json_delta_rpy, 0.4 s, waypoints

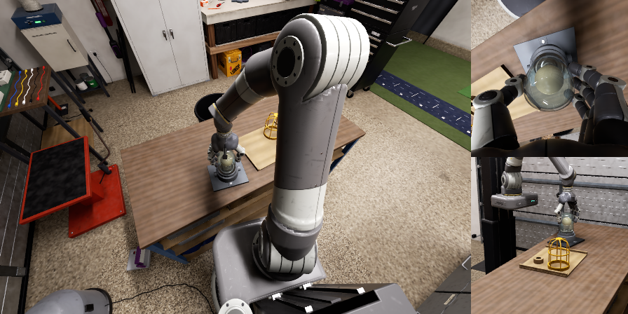R 492 61 152, 0 0 -100, 26 97 0, 83, tips 0 -55 176, 30 43 178, 0 52 178, -30 43 178. Camera 11 139 839, 57 -14 -81, -25 -97 0

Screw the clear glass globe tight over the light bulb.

{"arm": {"position": {"x": -0.7, "y": 0.1, "z": -0.3}, "rotation": {"roll": 0.0, "pitch": 0.0, "yaw": -48.2}, "grip": 0.45, "thumb": {"thumb_x": 0.0, "thumb_y": 14.5, "thumb_z": -0.9}, "index": {"index_x": 0.0, "index_y": -8.1, "index_z": -0.9}, "middle": {"middle_x": 0.0, "middle_y": -7.4, "middle_z": -0.1}, "ring": {"ring_x": 0.0, "ring_y": -9.4, "ring_z": -1.1}}}
